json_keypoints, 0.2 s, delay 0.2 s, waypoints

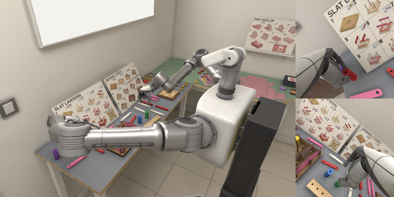R 601 -151 972, -1 0 -100, 99 13 -1, 24, tips 14 23 134, 16 79 136, 7 47 80, -11 44 71. L 728 386 906, 0 0 -100, -99 -14 0, 12, tips 15 -31 134, 19 -70 135, 7 -48 67, -11 -41 66. Base. Camera -120 757 1720, 52 -68 -52, -79 -61 2
{"right": {"points": [601.8, -151.7, 1091.7, 579.3, -154.4, 971.8, 622.9, -148.6, 971.5], "thumb": [14.0, 22.6, 134.0], "index": [16.2, 78.9, 135.5], "middle": [6.9, 46.7, 79.9], "ring": [-11.1, 43.6, 71.4]}, "left": {"points": [728.0, 386.5, 1025.7, 712.5, 384.3, 905.7, 743.7, 388.6, 905.7], "thumb": [15.4, -31.3, 133.7], "index": [19.0, -69.7, 135.3], "middle": [6.9, -48.4, 67.3], "ring": [-11.5, -40.6, 66.4]}, "base": [0.0, 0.0, 0.000]}

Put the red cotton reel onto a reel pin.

{"right": {"points": [602.3, -153.5, 1092.4, 578.5, -154.9, 972.7, 622.7, -149.1, 972.1], "thumb": [13.9, 22.7, 133.7], "index": [17.0, 79.2, 134.8], "middle": [6.9, 46.8, 80.1], "ring": [-11.0, 42.8, 70.9]}, "left": {"points": [727.9, 386.6, 1025.8, 718.2, 384.7, 905.8, 737.9, 387.8, 905.8], "thumb": [19.5, -62.4, 121.6], "index": [21.4, -39.6, 122.2], "middle": [6.8, -48.1, 68.2], "ring": [-10.9, -38.6, 68.6]}, "base": [0.1, 0.3, 0.000]}
